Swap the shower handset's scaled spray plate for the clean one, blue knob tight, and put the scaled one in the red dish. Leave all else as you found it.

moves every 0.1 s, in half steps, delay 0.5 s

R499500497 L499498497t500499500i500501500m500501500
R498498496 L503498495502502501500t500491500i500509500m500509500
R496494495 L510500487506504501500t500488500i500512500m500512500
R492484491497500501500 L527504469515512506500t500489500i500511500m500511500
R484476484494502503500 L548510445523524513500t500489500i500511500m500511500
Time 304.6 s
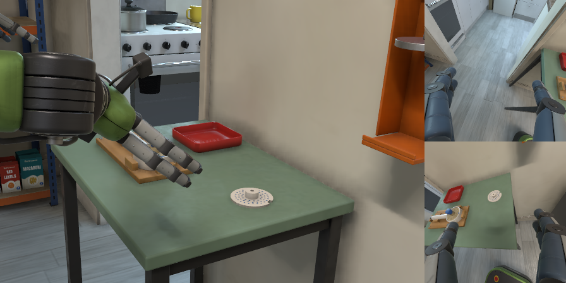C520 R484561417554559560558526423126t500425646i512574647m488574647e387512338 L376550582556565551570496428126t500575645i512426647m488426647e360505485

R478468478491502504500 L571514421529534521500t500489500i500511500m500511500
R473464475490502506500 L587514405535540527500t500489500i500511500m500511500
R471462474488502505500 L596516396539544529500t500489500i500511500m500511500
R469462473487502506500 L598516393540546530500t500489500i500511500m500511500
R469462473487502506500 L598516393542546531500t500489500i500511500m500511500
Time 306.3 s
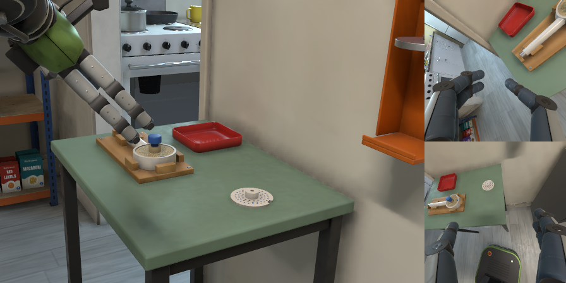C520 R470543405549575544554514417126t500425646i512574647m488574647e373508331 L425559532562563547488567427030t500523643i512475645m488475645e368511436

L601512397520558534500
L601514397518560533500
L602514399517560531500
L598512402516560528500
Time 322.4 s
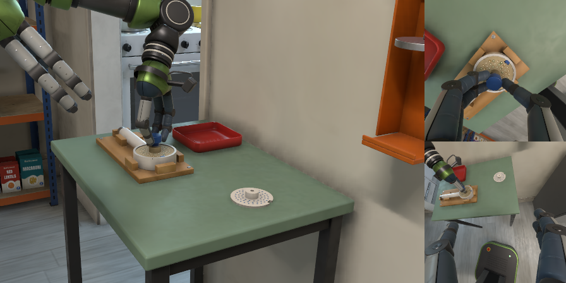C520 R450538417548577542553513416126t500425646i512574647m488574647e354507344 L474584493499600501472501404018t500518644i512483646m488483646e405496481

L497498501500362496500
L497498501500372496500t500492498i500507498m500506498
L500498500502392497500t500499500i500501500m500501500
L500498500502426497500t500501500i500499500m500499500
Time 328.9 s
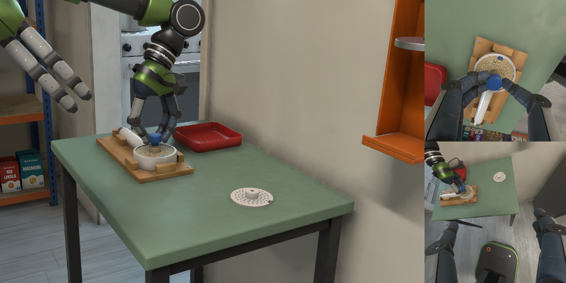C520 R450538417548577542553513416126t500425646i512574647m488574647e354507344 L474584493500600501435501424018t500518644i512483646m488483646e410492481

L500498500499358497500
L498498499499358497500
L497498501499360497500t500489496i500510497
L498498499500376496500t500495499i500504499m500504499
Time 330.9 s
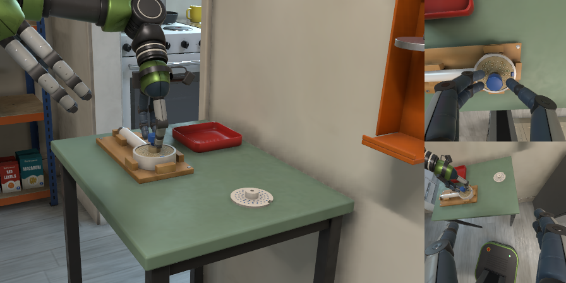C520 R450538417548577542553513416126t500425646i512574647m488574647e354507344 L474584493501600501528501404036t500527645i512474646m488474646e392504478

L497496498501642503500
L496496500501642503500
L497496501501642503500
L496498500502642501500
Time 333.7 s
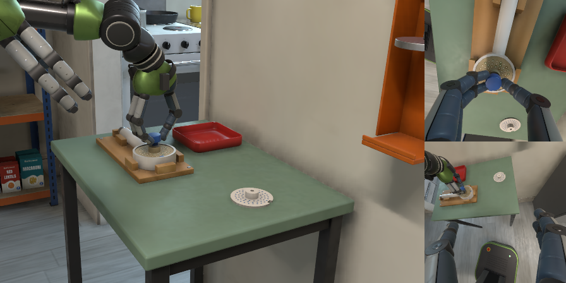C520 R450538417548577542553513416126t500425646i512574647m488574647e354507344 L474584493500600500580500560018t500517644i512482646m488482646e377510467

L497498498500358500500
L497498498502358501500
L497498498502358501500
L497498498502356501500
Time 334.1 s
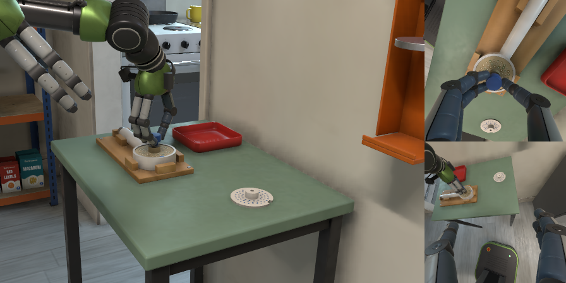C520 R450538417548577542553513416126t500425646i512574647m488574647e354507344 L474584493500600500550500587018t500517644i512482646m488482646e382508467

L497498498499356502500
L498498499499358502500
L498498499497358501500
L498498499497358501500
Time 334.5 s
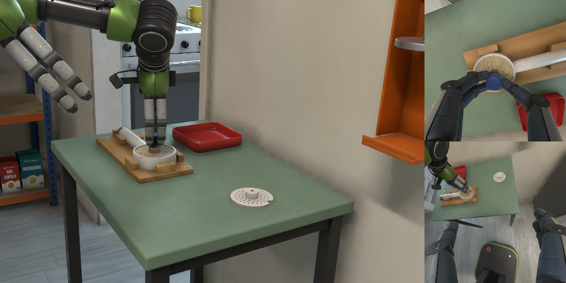C520 R450538417548577542553513416126t500425646i512574647m488574647e354507344 L474584493501600499473501596018t500517644i512482646m488482646e396503468

L497498498497356501500
L499498497497356501500
L499498497498356499500
L498498499498356499500
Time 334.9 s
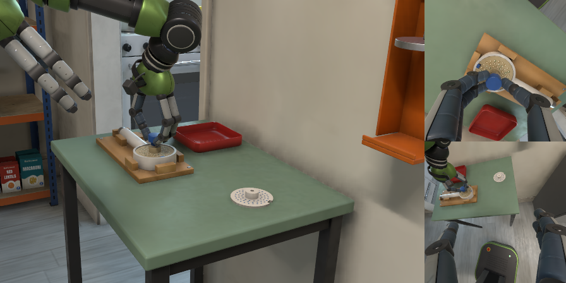C520 R450538417548577542553513416126t500425646i512574647m488574647e354507344 L474584493501600501412501547018t500517644i512482646m488482646e410494472

L498498499497358498500
L500498500497356498500
L501498498498356496500
L501498498499356497500
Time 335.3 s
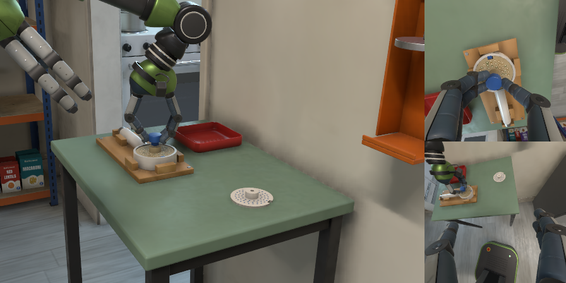C520 R450538417548577542553513416126t500425646i512574647m488574647e354507344 L474584493500600501405501469018t500517644i512482646m488482646e416488479

L501498498498356496500
L500498500498356496500
L500498500498356496500
L499498502500356496500
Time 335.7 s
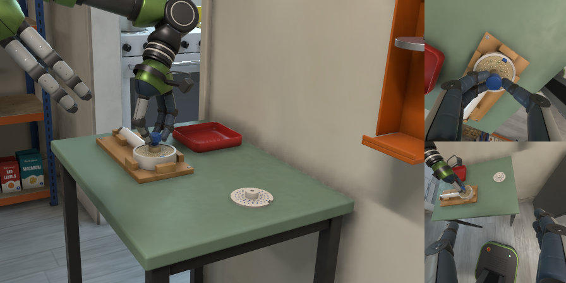C520 R450538417548577542553513416126t500425646i512574647m488574647e354507344 L474584493499600501457501410018t500517644i512482646m488482646e406495481

L499498502500358496500
L499498502500364496500t500490496i500508497m500507497
L500498500500384496500t500496499i500503499m500502499
L500498500501412494500t500501500i500499500m500499500
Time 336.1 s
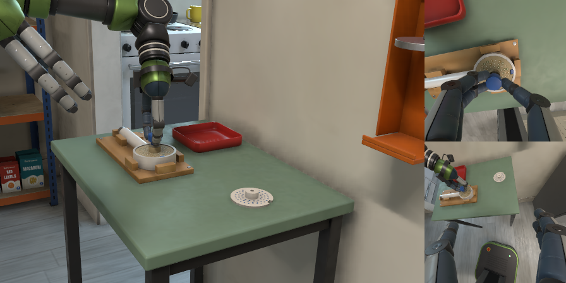C520 R450538417548577542553513416126t500425646i512574647m488574647e354507344 L474584492499600501535501406018t500517644i512482646m488482646e391504478

L500498500500464496500t500502500i500497500m500498500
L500498500502516497500t500503500i500496500m500497500
L498498499501568498500t500504500i500496500m500496500
L498498499500604500500t500507500i500494500m500494500
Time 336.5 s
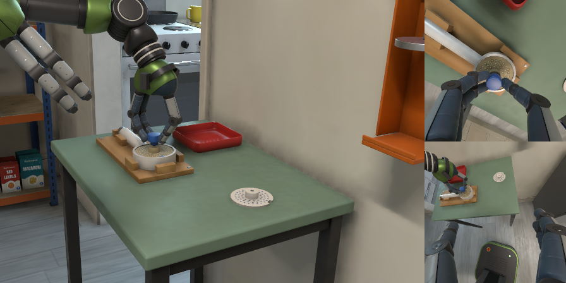C520 R450538417548577542553513416126t500425646i512574647m488574647e354507344 L474584493498600500592502460018t500518645i512483646m488483646e379509472

L500498500500626500500
L501498498498634499500
L501496498499638497500t500502501m500498501
L499496497498638499500
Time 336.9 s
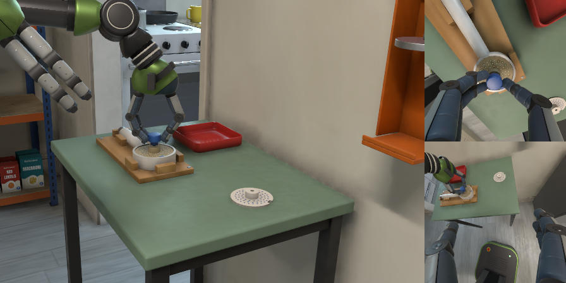C520 R450538417548577542553513416126t500425646i512574647m488574647e354507344 L474584493500600500600500490023t500520645i512480646m488480646e376510470

L497496498498638499500
L497496498499636502500
L497496498499636502500
L497496498499636502500
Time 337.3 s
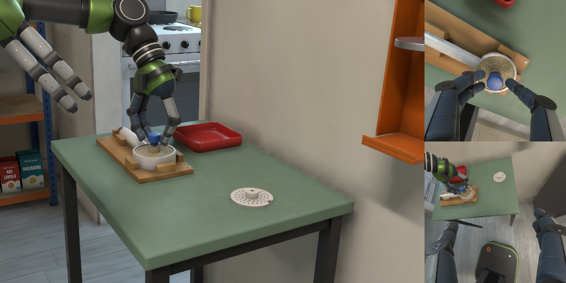C520 R450538417548577542553513416126t500425646i512574647m488574647e354507344 L474584493499600501574501433035t500527645i512475646m488475646e383508474

L497496498499636502500
L497496498499636502500
L496496500499636502500
L497498498499638502500
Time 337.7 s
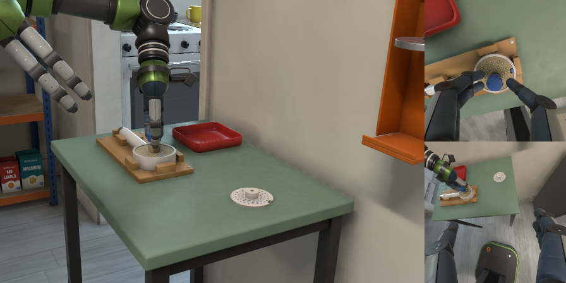C520 R450538417548577542553513416126t500425646i512574647m488574647e354507344 L474584493501600501505501400037t500528646i512474646m488474647e396501480

L497498498501638503500
L496498500502638501500
L497496501502636501500
L497498501502636501500
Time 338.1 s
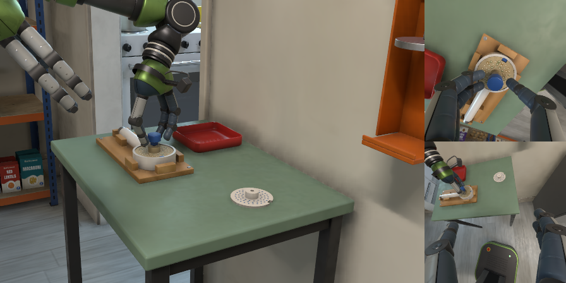C520 R450538417548577542553513416126t500425646i512574647m488574647e354507344 L474584493501600501434501425037t500528646i512474646m488474647e410493481

L497496501502636501500
L497498501502636501500
L497498501502636501500
L497498501502638501500
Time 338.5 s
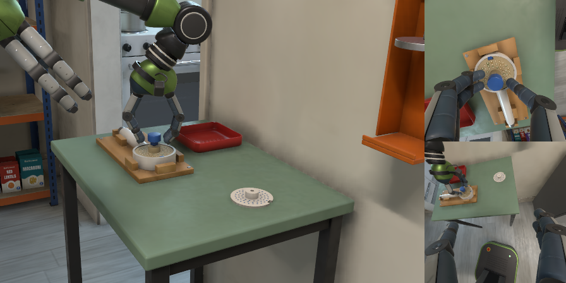C520 R450538417548577542553513416126t500425646i512574647m488574647e354507344 L474584493501600500400501494037t500528646i512474646m488474647e416489477

L497498501502638501500
L497498501503638499500
L497498501503636499500
L498498499503632499500t500495500i500503501m500505500
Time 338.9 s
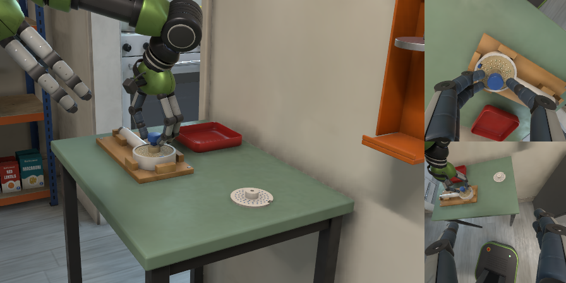C520 R450538417548577542553513416126t500425646i512574647m488574647e354507344 L474584493501600500424501565037t500528646i512474646m488474647e407496471

L500498500501614498500t500487500i500511501m500512500
L499498502501590498500
L499498502501556498500t500496499i500503499m500503499
L500498500501528498500t500493496i500506497m500506497
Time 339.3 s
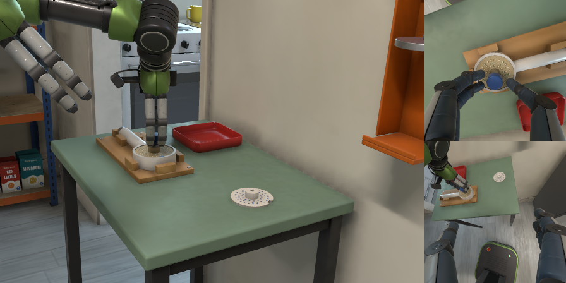C520 R450538417548577542553513416126t500425646i512574647m488574647e354507344 L474584493500600499493501600037t500528646i512474646m488474647e393504467

Lt500487494i500510496m500510496
Lt500485494i500512496m500512496
Li500512496m500512496
hold
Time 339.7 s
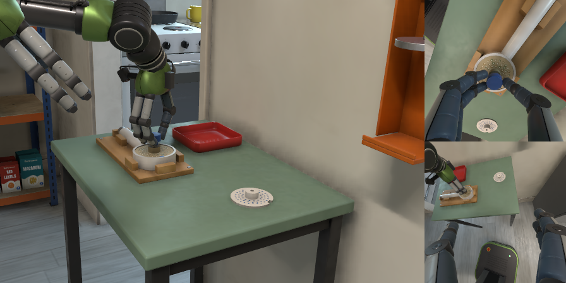C520 R450538417548577542553513416126t500425646i512574647m488574647e354507344 L474584493500600500557500582021t500519646i512481647m488482647e381509467

L497498501500488500500
L496498500500468500500
L496498500500436500500
L496498500500404500500
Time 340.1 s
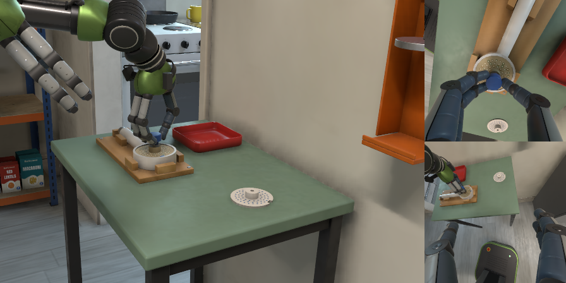C520 R450538417548577542553513416126t500425646i512574647m488574647e354507344 L475584493500600500567500575018t500517645i512482646m488483646e379509467

L497498501500382500500
L497498501500370500500
L497498498500364500500
L497496498502362501500
L497496498502362501500
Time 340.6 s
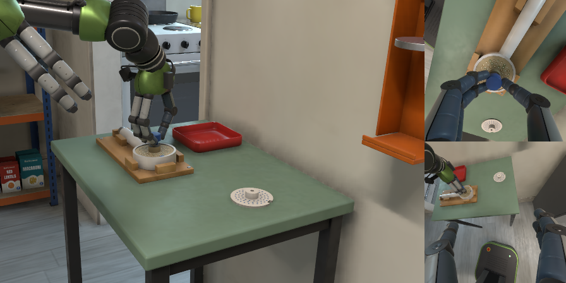C520 R450538417548577542553513416126t500425646i512574647m488574647e354507344 L474584493500600500555500584018t500517645i512482646m488483646e381509467

L496496500502364501500
L497496498500364500500
L497496498499364502500
L497496498499364502500
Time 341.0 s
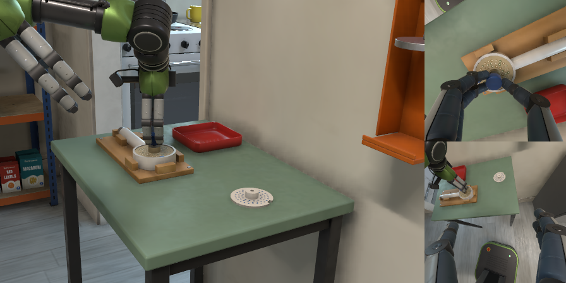C520 R450538417548577542553513416126t500425646i512574647m488574647e354507344 L474584493501600499488501599018t500517645i512482646m488483646e393504467

L498496499499362502500
L498496499500362500500
L499496497498362499500
L499496497498364499500
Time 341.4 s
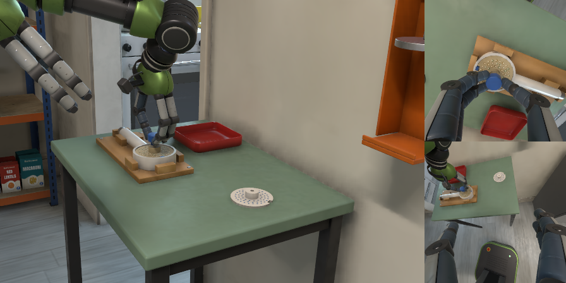C520 R450538417548577542553513416126t500425646i512574647m488574647e354507344 L474584493501600500421501562018t500517645i512482646m488483646e407496471

L499498497498364499500
L499498497498364499500
L498498499498362499500
L498498499498362499500
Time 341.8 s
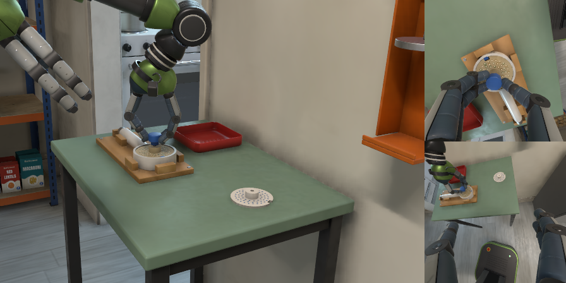C520 R450538417548577542553513416126t500425646i512574647m488574647e354507344 L474584493500600501401501489018t500517645i512482646m488483646e416489477

L500498500498362499500
L500498500498362499500
L500498500498362499500
L500498500499364497500
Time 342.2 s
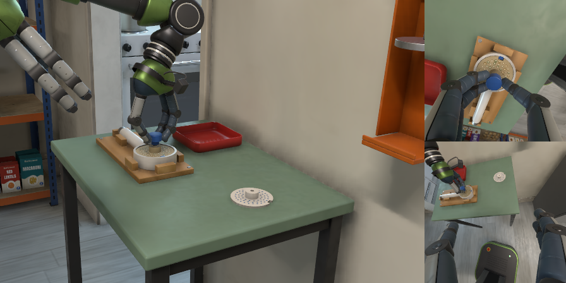C520 R450538417548577542553513416126t500425646i512574647m488574647e354507344 L474584493500600501437501422018t500517645i512482646m488483646e409493481

L498498499499364497500
L498498499501364498500
L497498501501364498500
L500496500499376497500
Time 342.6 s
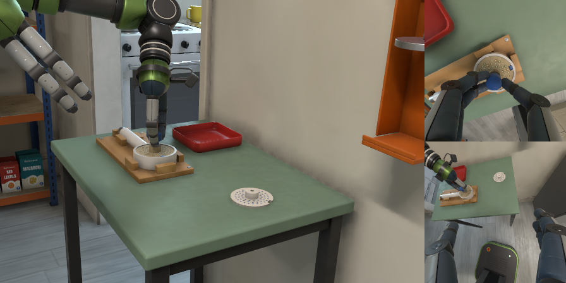C520 R450538417548577542553513416126t500425646i512574647m488574647e354507344 L474584492500600501510501401018t500517645i512482646m488483646e396502479

L500496500500396496500
L500494500500426496500
L498494499501458498500
L498492499
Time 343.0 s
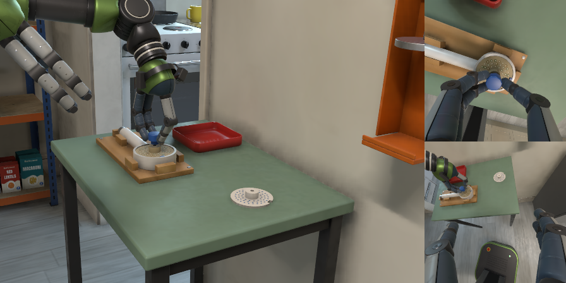C520 R450538417548577542553513416126t500425646i512574647m488574647e354507344 L474584493499600501577501436018t500517645i512482646m488483646e382508474

L498490499
L498486499
L498484499
hold
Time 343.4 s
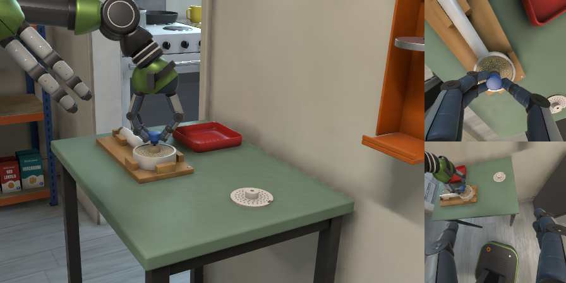C520 R450538417548577542553513416126t500425646i512574647m488574647e354507344 L475583493500600500600500494018t500517645i512482646m488483646e376510470

L496492500
L497494501
hold
hold
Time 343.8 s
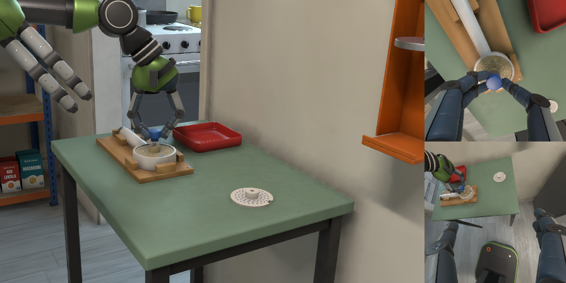C520 R450538417548577542553513416126t500425646i512574647m488574647e354507344 L475582493500600500600500502018t500517645i512482646m488483646e375510469

hold
hold
L500498493500502500500
L503498483500506500500
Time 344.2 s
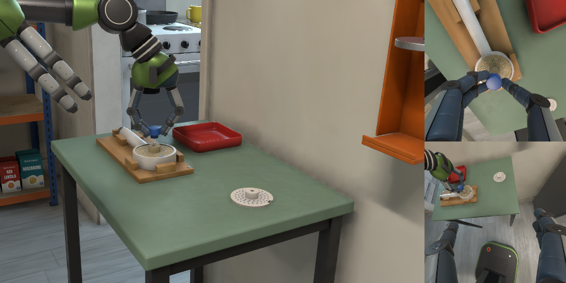C520 R450538417548577542553513416126t500425646i512574647m488574647e354507344 L474580493500600500600500502018t500517645i512482646m488483646e375510469

L512500459500514500500
L523500432500522500500
L533502406500532500500
L538506390500536500500
L539520384500540500500
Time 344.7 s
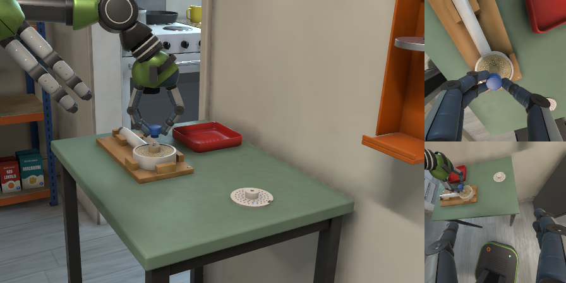C520 R450538417548577542553513416126t500425646i512574647m488574647e354507344 L475580493500600500600500501018t500517645i512482646m488483646e375510469

L538534386498538499500
L530546404498532499500
L523552428498524499500
L513554457
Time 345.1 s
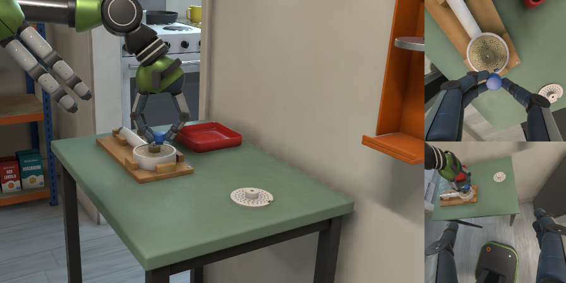C520 R450538417548577542553513416126t500425646i512574647m488574647e354507344 L479580482500600501599500488018t500517645i512482646m488483646e377510468

L505552480
L500544493
L498534499t500490497i500509497m500509497
L497522501500502500500t500497499i500503499m500503499
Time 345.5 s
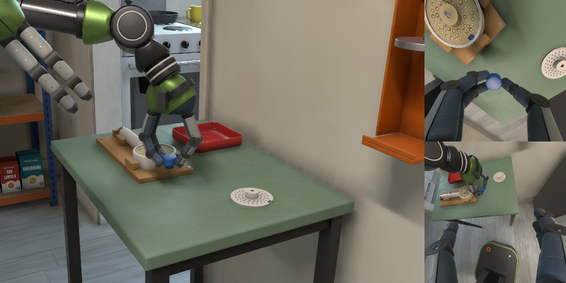C520 R450538417548577542553513416126t500425646i512574647m488574647e354507344 L485586464500600501595500468018t500517645i512482646m488483646e384508465

L497514501t500501500i500499500m500499500
Lt500502500i500498500m500498500
Lt500503500i500497500m500497500
Lt500504500i500496500m500496500
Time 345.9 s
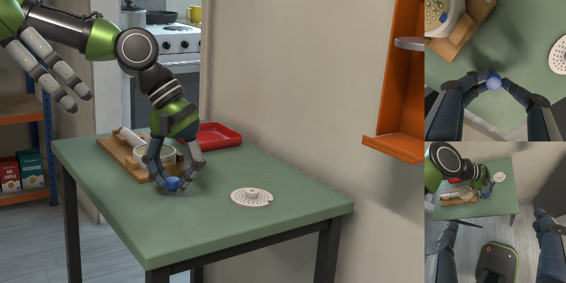C520 R450538417548577542553513416126t500425646i512574647m488574647e354507344 L486595460500600500593500464018t500517645i512482646m488483646e390506464

Lt500510500i500490500m500490500
Li500492500
hold
hold
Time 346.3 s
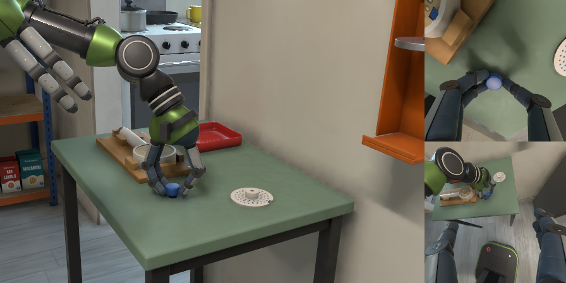C520 R450538417548577542553513416126t500425646i512574647m488574647e354507344 L486597460500600500593500463022t500520645i512480646m488481646e392505464

L498488499
L497474501
L496450502
L493430508500498500500
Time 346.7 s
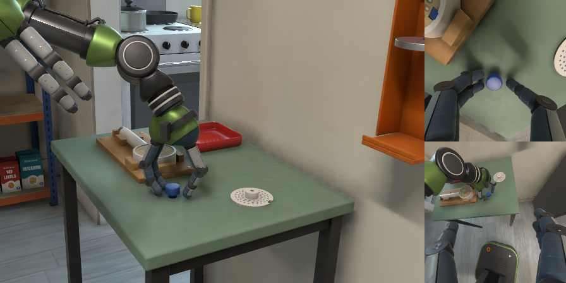C520 R450538417548577542553513416126t500425646i512574647m488574647e354507344 L486597460500600500593500463039t500529645i512472646m488473646e392505464

L486428529500492500500
L477438556500486500500
L465462588500480500500
L460480611500474500500
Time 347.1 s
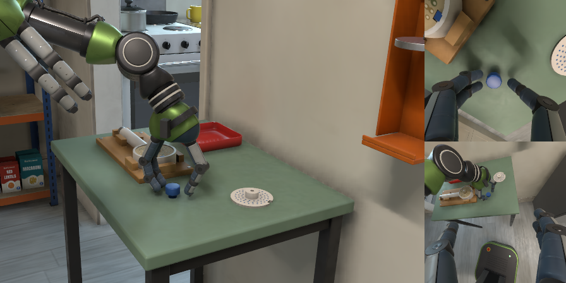C520 R450538417548577542553513416126t500425646i512574647m488574647e354507344 L486595460500600500593500463042t500530645i512471646m488471646e391505464

L456494620500472500500
L457498616500472500500
L463498596500478500500
L471500575502482501500
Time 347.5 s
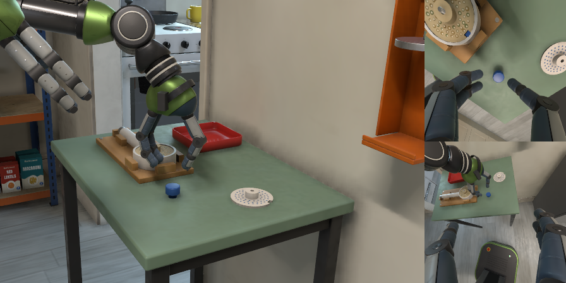C520 R450538417548577542553513416126t500425646i512574647m488574647e354507344 L484584465500600500595500468042t500530645i512471646m488471646e385508465

L481498549
L489498528503494499500
hold
L496500502500498500500
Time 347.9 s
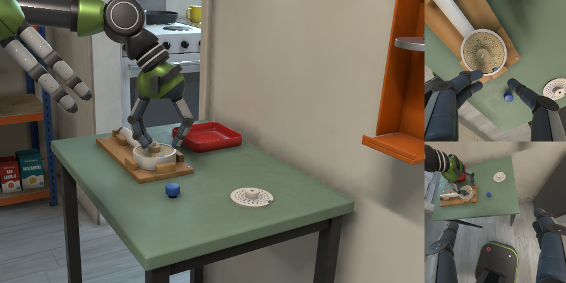C520 R450538417548577542553513416126t500425646i512574647m488574647e354507344 L478583485500600500599500483042t500530645i512471646m488471646e378509468

hold
hold
hold
L498502499
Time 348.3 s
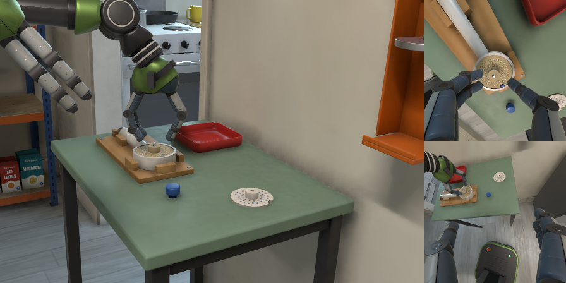C520 R450538417548577542553513416126t500425646i512574647m488574647e354507344 L475583493500600500599500489042t500530645i512471646m488471646e376510470

L498506499
L498516499
L498522499
L498524499
L498522499t500497500i500504500m500504500
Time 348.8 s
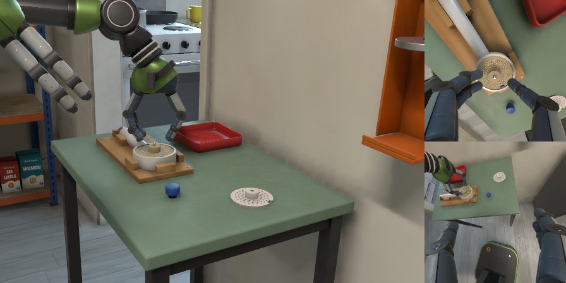C520 R450538417548577542553513416126t500425646i512574647m488574647e354507344 L474583493500600500599500490042t500530645i512471646m488471646e376510470

L498516499t500489500i500512500m500511500
L498510499m500511500
Lt500489500i500512500m500512500
Lt500499500i500502500m500502500
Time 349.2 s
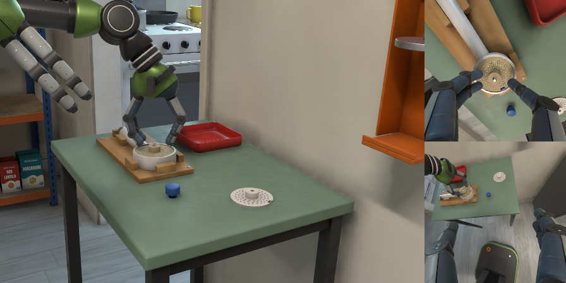C520 R450538417548577542553513416126t500425646i512574647m488574647e354507344 L474586493500600500599500490042t500530645i512471646m488471646e376510470

Lt500495499i500504499m500504499
Lt500493497i500505498m500505498
Lm500506498
Lt500493498i500505498m500506498
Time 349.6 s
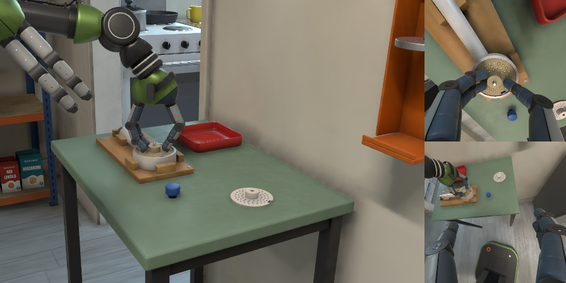C520 R450538417548577542553513416126t500425646i512574647m488574647e354507344 L474589493500600500599500490024t500521645i512480646m488480646e377510470

L498498499t500497499i500503499m500504499
L498494499
L498488499
L498478499t500496499
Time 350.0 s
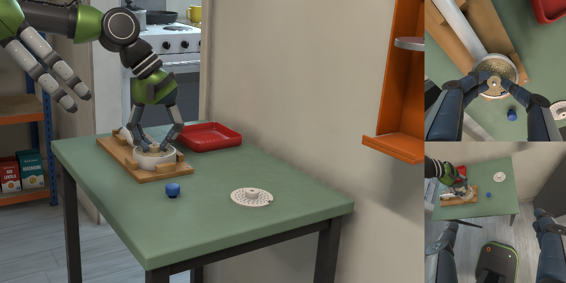C520 R450538417548577542553513416126t500425646i512574647m488574647e354507344 L474589493500600500599500490017t500517644i512484646m488483646e377510470

L498472499
L498468499
L498470499
L498472499
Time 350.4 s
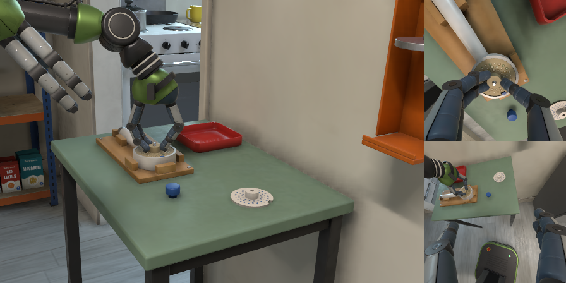C520 R450538417548577542553513416126t500425646i512574647m488574647e354507344 L474588493500600500599500490017t500518644i512484646m488483646e377510470

L498478499
L498484499
hold
hold
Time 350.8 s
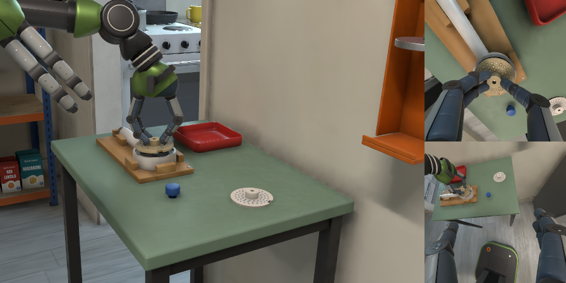C520 R450538417548577542553513416126t500425646i512574647m488574647e354507344 L474584493500600500599500490016t500517644i512484646m488484646e376510470

hold
L499494506506500485500
L503488515511498472500
L512478539516494456500
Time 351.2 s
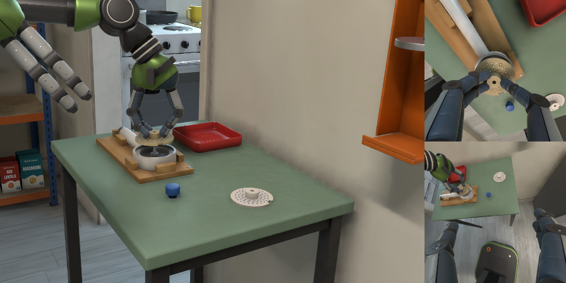C520 R450538417548577542553513416126t500425646i512574647m488574647e354507344 L474581493500600500599500490016t500517644i512484646m488484646e375510470

L529464565518492448500
L542456591516488447500
L554454607512486454500
L562452616506486469500t500496499i500504499m500504499
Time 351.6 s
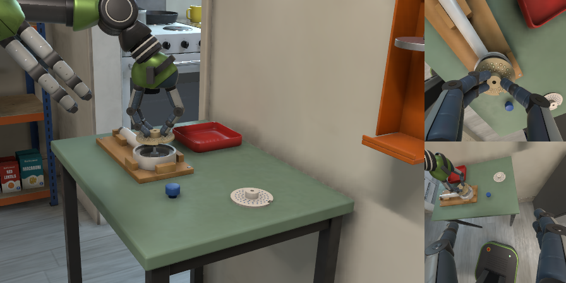C520 R450538417548577542553513416126t500425646i512574647m488574647e354507344 L475581493503600502599497490016t500517644i512484646m488484646e375510470

L566452618501486487500t500495499
L566450614491486511500m500505499
L564450606485488530500
L554450591479490548500t500494498i500505499m500506499
